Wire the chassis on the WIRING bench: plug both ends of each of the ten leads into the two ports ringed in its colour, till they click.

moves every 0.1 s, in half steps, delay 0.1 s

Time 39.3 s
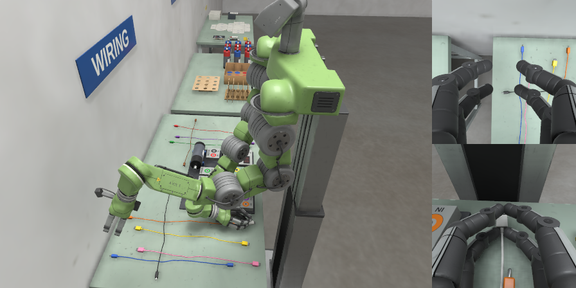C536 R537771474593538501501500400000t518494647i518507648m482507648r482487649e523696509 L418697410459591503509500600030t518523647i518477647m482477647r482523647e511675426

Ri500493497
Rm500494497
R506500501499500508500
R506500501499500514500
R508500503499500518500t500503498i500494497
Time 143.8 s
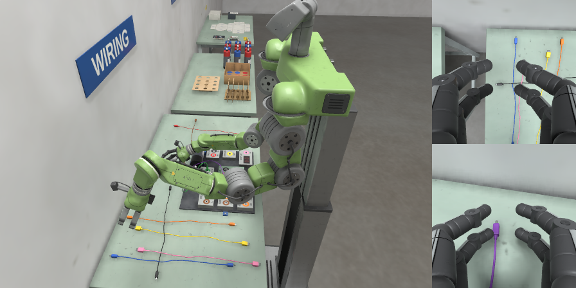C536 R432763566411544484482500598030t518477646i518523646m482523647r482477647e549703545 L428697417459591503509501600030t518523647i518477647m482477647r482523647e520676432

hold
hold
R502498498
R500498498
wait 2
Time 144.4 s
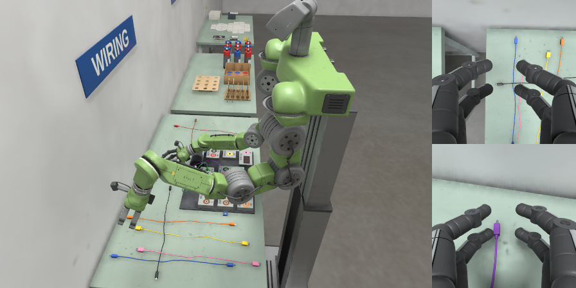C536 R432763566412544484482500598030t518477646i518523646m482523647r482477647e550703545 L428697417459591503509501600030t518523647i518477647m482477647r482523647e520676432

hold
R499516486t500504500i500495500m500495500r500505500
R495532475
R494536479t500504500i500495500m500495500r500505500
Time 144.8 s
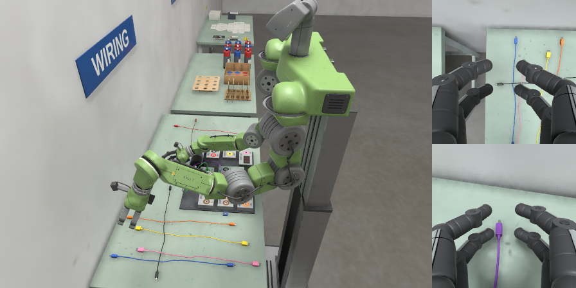C536 R431765564412544484482500598026t518479646i518521646m482521647r482479647e549703545 L428697417459591503509501600030t518523647i518477647m482477647r482523647e520676432

R496528489t500504500i500496500m500496500r500504500
R500522498t500508497i500488495m500487495r500513495
R502514500t500501500i500499500m500499500r500501500
R504508501t500505498i500491497m500491497r500509497
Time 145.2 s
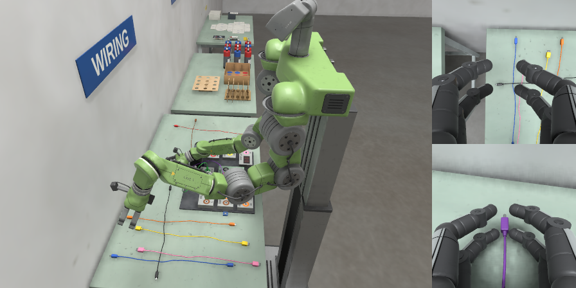C536 R430771562412544484482500598010t518486645i518512644m482511645r482488645e547705545 L428697417459591503509501600030t518523647i518477647m482477647r482523647e520676432

Rt500512495i500482492m500482492r500518492
Rt500499502i500504502m500505502r500495502
Rt500494503m500509503r500491503
Rm500511503r500490503
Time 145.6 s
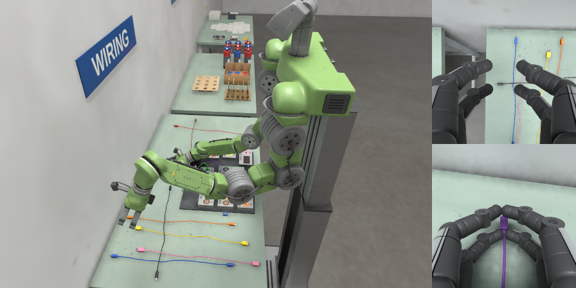C536 R430771562411543484482500598003t518489645i518508644m482510645r482490645e546705545 L428697417459591503509500600030t518523647i518477647m482477647r482523647e520676432

Rm500509503r500491503
R502502498m500508502r500493502
Rm500506502r500494502
R502502498
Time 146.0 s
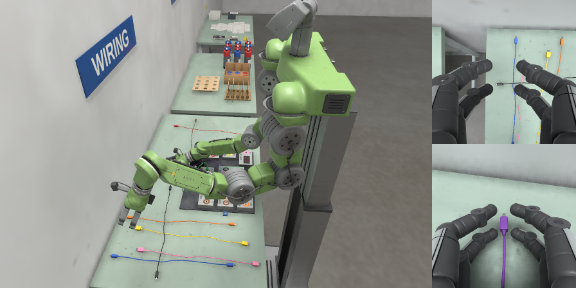C536 R430771562411544484482500598016t518484646i518516647m482518647r482483647e546705545 L428697417459591503509500600030t518523647i518477647m482477647r482523647e520676432

Rt500501500i500499500m500502501r500498501
Rt500504500i500495500m500495500r500505500
Rm500494499r500506499
R502502500t500504500i500495500m500493499r500507499
Rt500504500i500495500m500493499r500507499
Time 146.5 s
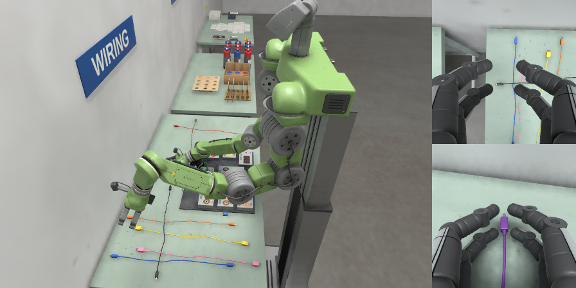C536 R430771562411544484482500598008t518488646i518512647m482515647r482485647e546705545 L428697417459591503509500600030t518523647i518477647m482477647r482523647e520676432

Rt500504500i500495500r500506500
Rt500504500i500494500m500495500r500505500
Rt500504500m500495500r500506500
Rt500504500m500495500r500506499
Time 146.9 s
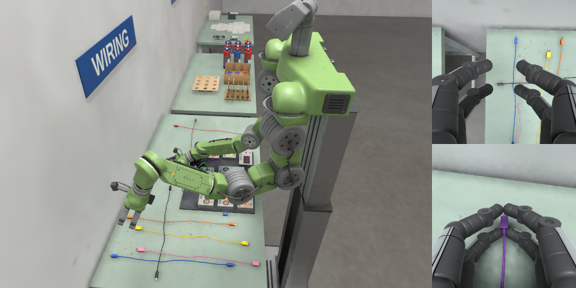C536 R430771562411544484482500598000t518492647i518507647m482509647r482490647e546705545 L428697417459591503509500600030t518523647i518477647m482477647r482523647e520676432

Rt500502499i500495498m500496498r500505498
Rt500515493i500477488m500478489r500523488
Rt500528482i500459470m500461472r500541471
Rt500539469i500449449m500449452r500552450
Rt500538468i500449448m500449450r500552449
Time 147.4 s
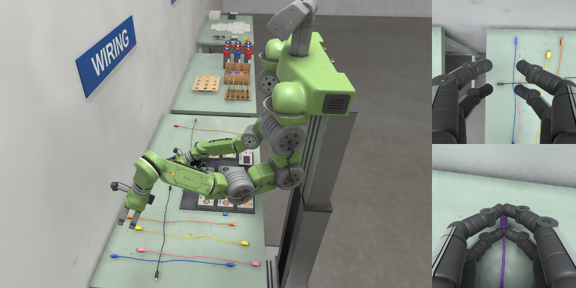C536 R430771562411544484482500598000t518495646i518504647m482507646r482492647e546705545 L428697417459591503509500600030t518523647i518477647m482477647r482523647e520676432

R504496501t500537469
R504488501
R502472500
R500460498
R499462492500500498500t500536470
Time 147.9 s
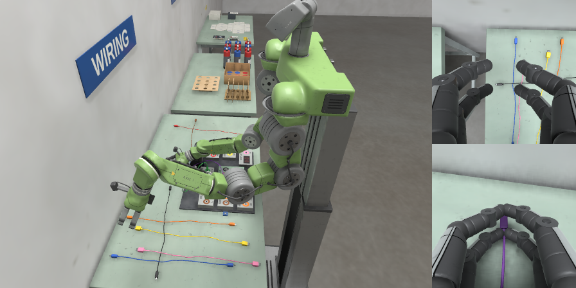C536 R430769562412544484482500598000t518496645i518505647m482507646r482492647e548704545 L428697417459591503509501600030t518523647i518477647m482477647r482523647e520676432

R495470481501498494500e505492495
R492474466502494488500
R490472455503492484500
R490466443506488481500
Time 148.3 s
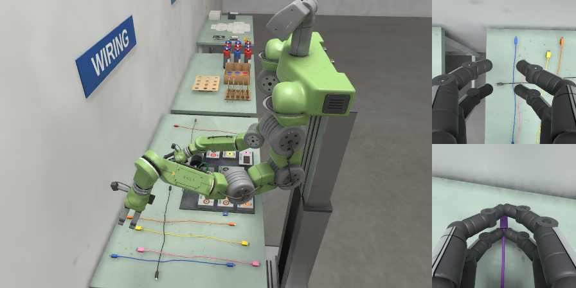C536 R429762558414548483480500598000t518496645i518505647m482507646r482492647e549702543 L428697417459591503509501600030t518523647i518477647m482477647r482523647e520676432

R492460433507486475500
R500454425508484469500
R509450418510482465500
R521448410514478460500
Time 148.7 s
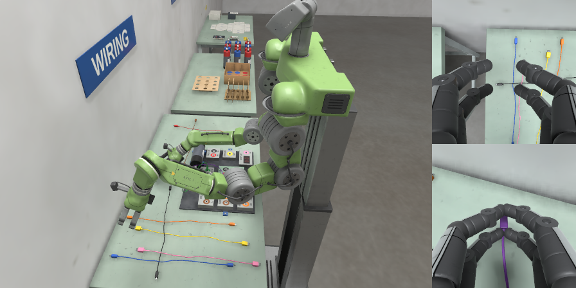C536 R428755544426564478471500596000t518496645i518505647m482507646r482492647e547694542 L428697417459591503509501600030t518523647i518477647m482477647r482523647e520676432

R532446404517476454500
R544448404521476453500
R557454409523476451500
R569460413525476452500
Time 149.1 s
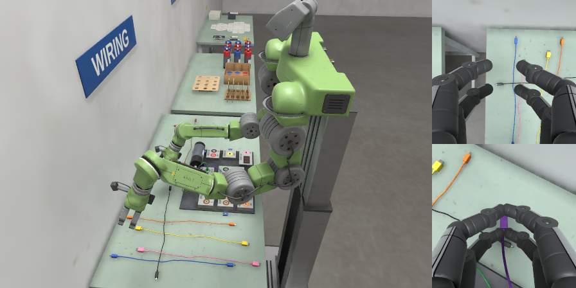C536 R433745527449583477458499591000t518496645i518505647m482507646r482492647e541684539 L428697417459591503509501600030t518523647i518477647m482477647r482523647e520676432

R578466419527476452500e458464466
R589474427529478451500e463472461
R597482437531480451500e467478457
R609494449531486451500e477476459
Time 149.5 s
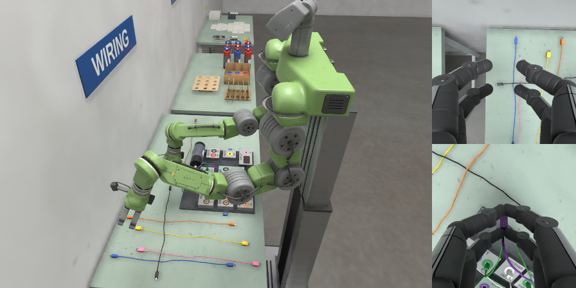C536 R451738507487599493442499582000t518496645i518505647m482507647r482492647e534676532 L428697417459591503509501600030t518523647i518477647m482477647r482523647e520676432

R619508461533492453500
R624522480533496455500e500492469
R624534499530500459500
R598532508522500469500e510506490
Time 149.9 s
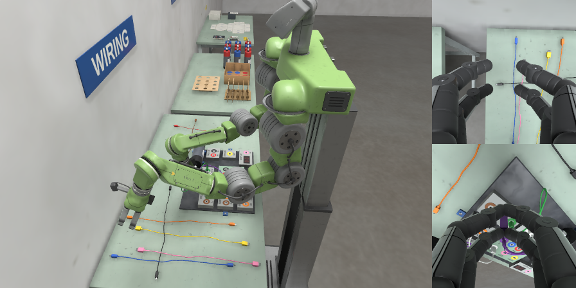C536 R476738500519597517437499577000t518496645i518505647m482507647r482492647e533672524 L428698417459591503509500600030t518523647i518477647m482477647r482523647e520676432

R563522510512500480500e507506495
R535514508504500489500e502508498
R515506505501500494500
hold
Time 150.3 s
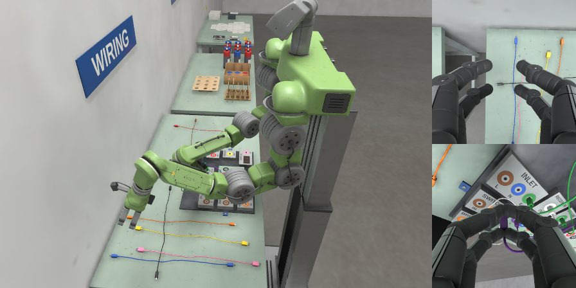C536 R491743501533590528436499577000t518496645i518505647m482507647r482492647e535673523 L428697417459591503509500600030t518523647i518477647m482477647r482523647e520676432

hold
hold
hold
R504500503
R503500505
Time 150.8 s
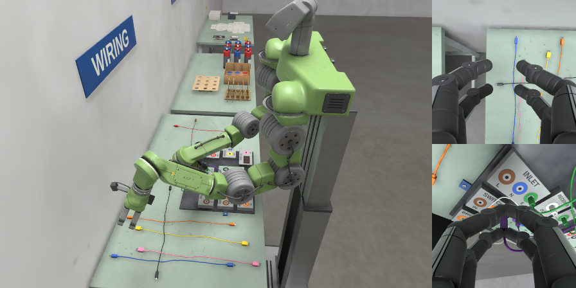C536 R491743501534590528437500577000t518496645i518505647m482507647r482492647e535673523 L428697417459591503509500600030t518523647i518477647m482477647r482523647e520676432

hold
hold
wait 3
B498500500
B497500500
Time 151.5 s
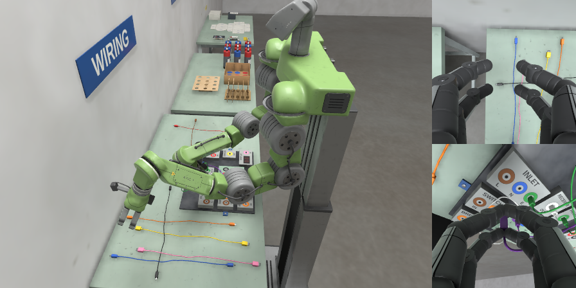C536 R491744502534590528437500577000t518496645i518505647m482507647r482492647e535673523 L428697417459591503509500600030t518523647i518477647m482477647r482523647e520676432

B496499500
B495499500
B494499500
B493499500
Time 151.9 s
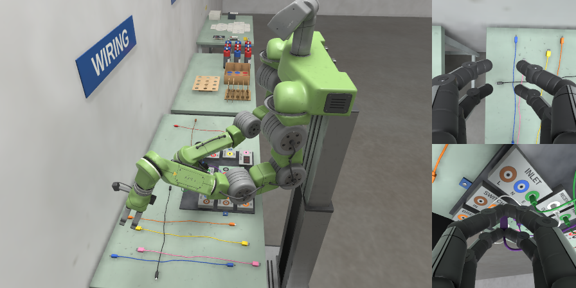C536 R493744502534590528437500577000t518496645i518505647m482507647r482492647e537673523 L430697417459591503509500600030t518523647i518477647m482477647r482523647e522676432

B492498500
B491498500
B491498500
B491498500
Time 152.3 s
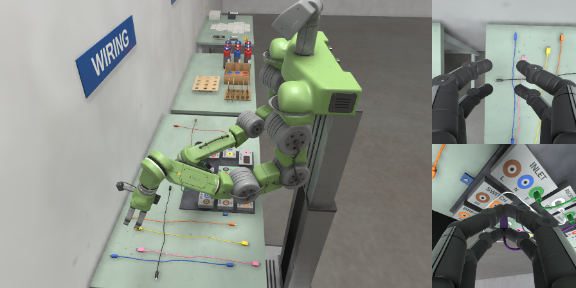C536 R496744502534590528437500577000t518496645i518505647m482507647r482492647e540673524 L433698417459591503509500600030t518523647i518477647m482477647r482523647e525676433

B490498500
B489498500
B489498500
B490498500
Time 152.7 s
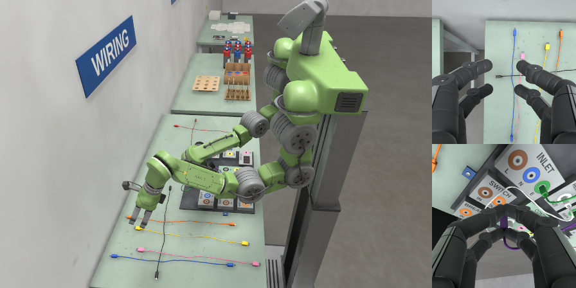C536 R501744503534590528437500577000t518496645i518505647m482507647r482492647e545673524 L437698418459591503509500600030t518523647i518477647m482477647r482523647e529676433

B490498500
B490498500
B490498500
B490498500
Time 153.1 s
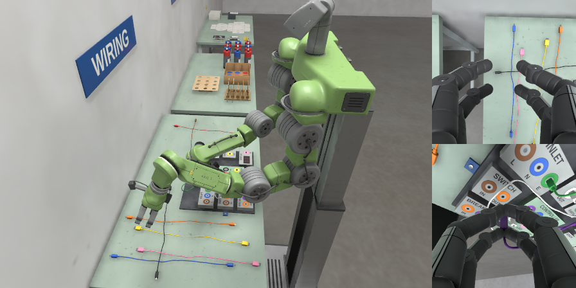C536 R505744503534590528437500577000t518496645i518505647m482507647r482492647e549673525 L442697418459591503509500600030t518523647i518477647m482477647r482523647e534676434

B490498500
B491498500
B492499500
B493499500
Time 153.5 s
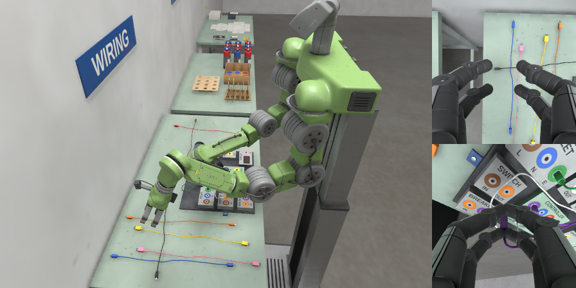C536 R509744504534590528437500577000t518496645i518505647m482507647r482492647e553673525 L446697419459591503509500600030t518523647i518477647m482477647r482523647e538676434

B494499500
B495499501
B496499501
B497499500
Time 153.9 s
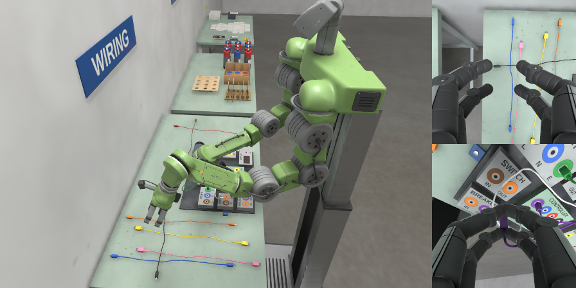C536 R512744504534590528436500577000t518496645i518505647m482507647r482492647e556673525 L449697419459591503509500600030t518523647i518477647m482477647r482523647e541676434

hold
hold
B499500500
hold
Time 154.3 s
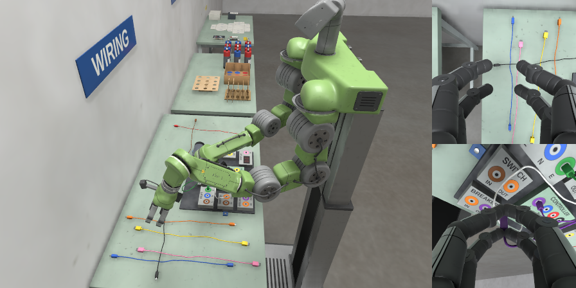C536 R513743504534590528436500577000t518496645i518505647m482507647r482492647e557673526 L450697419459591503509500600030t518523647i518477647m482477647r482523647e542676434

B497500500
B496499500
B495499500
B495499500
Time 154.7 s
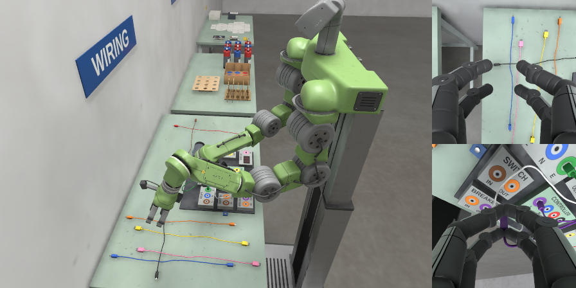C536 R514744504534590528437500577000t518496645i518505647m482507647r482492647e558673526 L451698419459591503509500600030t518523647i518477647m482477647r482523647e543676434

B493499500
B492498500
B492498500
B492498500
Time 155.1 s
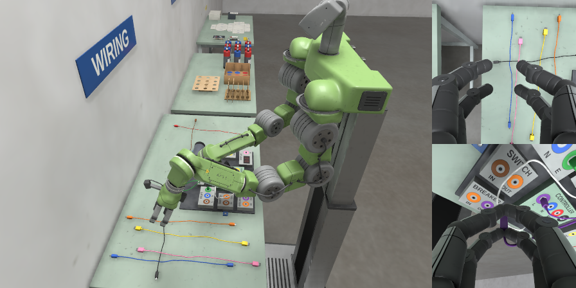C536 R517744504534590528436500577000t518496645i518505647m482507647r482492647e561673526 L454698419459591503509500600030t518523647i518477647m482477647r482523647e546676435

B491498500
B490498500
B489498500
B489498500
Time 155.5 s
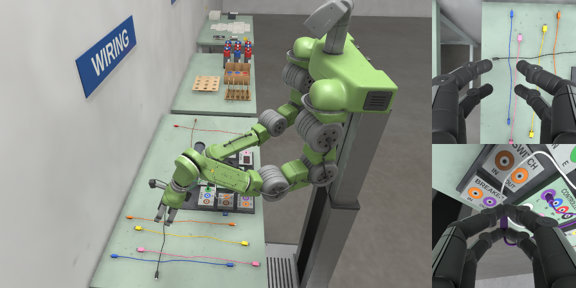C536 R520744505534590528436500577000t518496645i518505647m482507647r482492647e565673526 L457698420459591503509500600030t518523647i518477647m482477647r482523647e549676435

B490498500
B490498500
B489498500
B490498500
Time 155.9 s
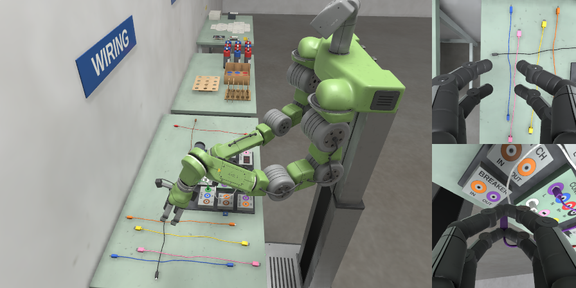C536 R525743505534590528436500577000t518496645i518505647m482507647r482492647e569673527 L462697420459591503509500600030t518523647i518477647m482477647r482523647e554676436

B490498500
B491499500
B491499500
B492498500
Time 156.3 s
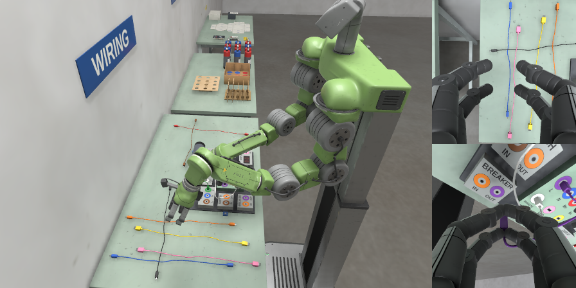C536 R530744506534590528437500577000t518496645i518505647m482507647r482492647e574673527 L467697421459591503509500600030t518523647i518477647m482477647r482523647e558676436

B493498500
B494499500
B494499500
B495499500
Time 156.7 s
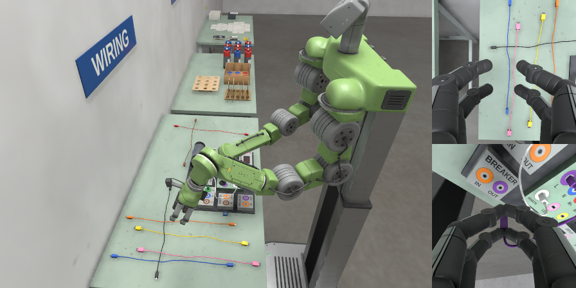C536 R533743506534590528436500577000t518496645i518505647m482507647r482492647e577673528 L470697421459591503509500600030t518523647i518477647m482477647r482523647e561676436

B497499500
B498500500
hold
B498500500
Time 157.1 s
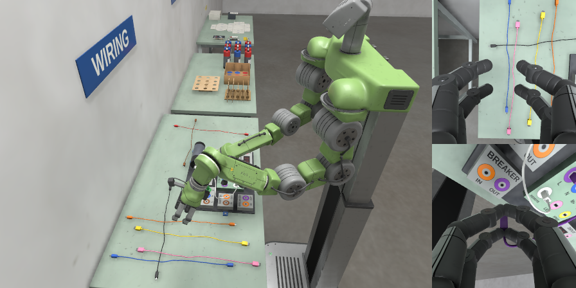C536 R534743506534590528436500577000t518496645i518505647m482507647r482492647e578673528 L471697421459591503509500600030t518523647i518477647m482477647r482523647e563676437

B496499500
B495499500
hold
hold
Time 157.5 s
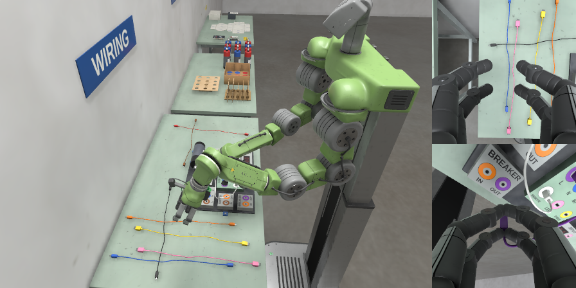C536 R535744506534590528437500577000t518496645i518505647m482507647r482492647e580673528 L472698421459591503509500600030t518523647i518477647m482477647r482523647e565676437

hold
hold
hold
hold
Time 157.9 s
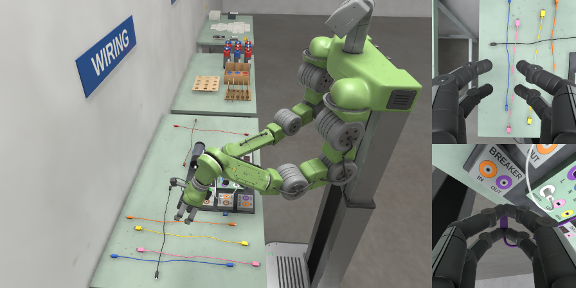C536 R536744506534590528436500577000t518496645i518505647m482507647r482492647e580673528 L473698421459591503509500600030t518523647i518477647m482477647r482523647e565676437

hold
R498536498
R493570493
R493572495
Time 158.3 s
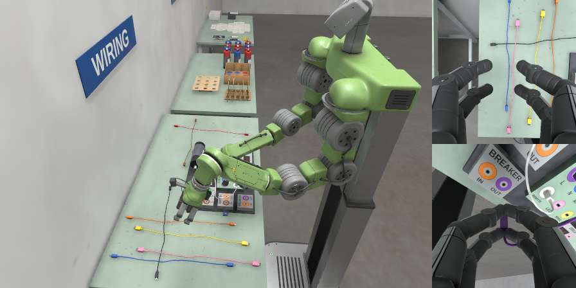C536 R535746506534590528437500577000t518496645i518505647m482507647r482492647e579675527 L473697421459591503509500600030t518523647i518477647m482477647r482523647e565676437

R494554497498500502500
R500538500
R502524500
R504516503
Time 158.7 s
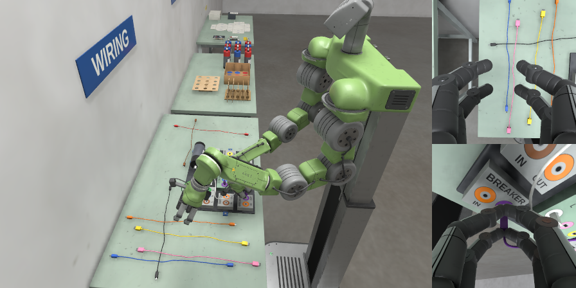C536 R534759505535590528437501577000t518496645i518505647m482507647r482492647e576681526 L473698421459591503509500600030t518523647i518477647m482477647r482523647e565676437

R504512503
R504510503500500502500
R504508503
hold
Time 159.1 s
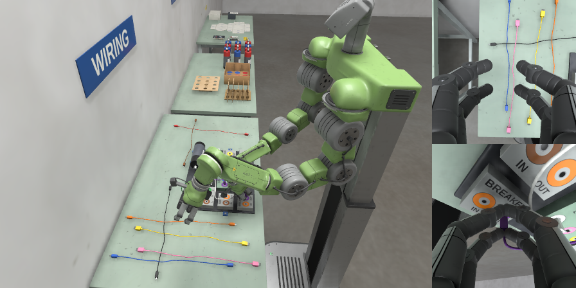C536 R534762505534590528437500577000t518496645i518505647m482507646r482492647e576682526 L473697421459591503509500600030t518523647i518477647m482477647r482523647e565676437

hold
R506504503
hold
hold
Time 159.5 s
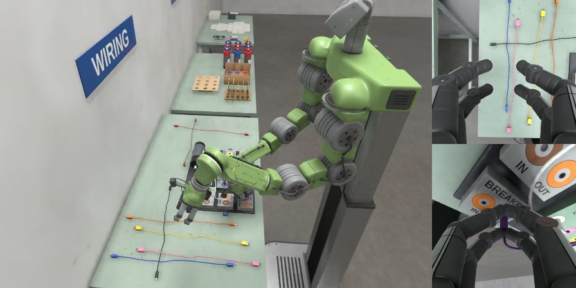C536 R534762505534590528437500577000t518496645i518505647m482507646r482492647e577683526 L473698421459591503509500600030t518523647i518477647m482477647r482523647e565676437

R506510503
R506514503
R505518505
R507518505
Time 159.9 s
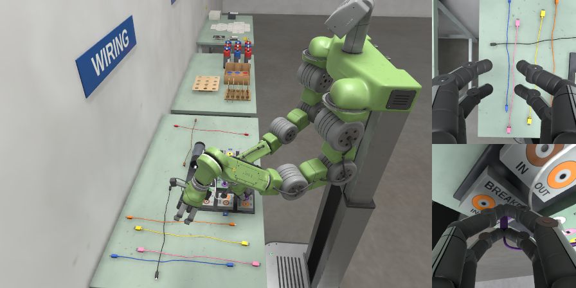C536 R534763505534590528436500577000t518496645i518505647m482507646r482492647e576683526 L473697421459591503509500600030t518523647i518477647m482477647r482523647e565676437

R509518506t500536471
R511522506
Rm500449451
hold
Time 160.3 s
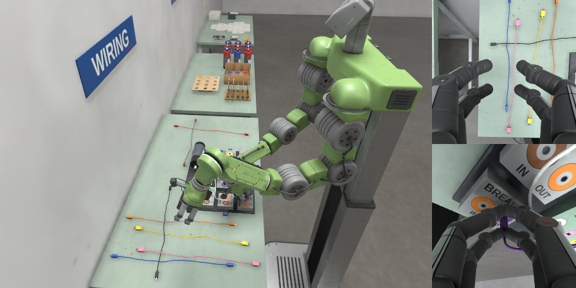C536 R534764505534590528436500577000t518496645i518505647m482507646r482492647e576683525 L473697421459591503509500600030t518523647i518477647m482477647r482523647e565676437

R507514505
R505506505
R505504505
hold
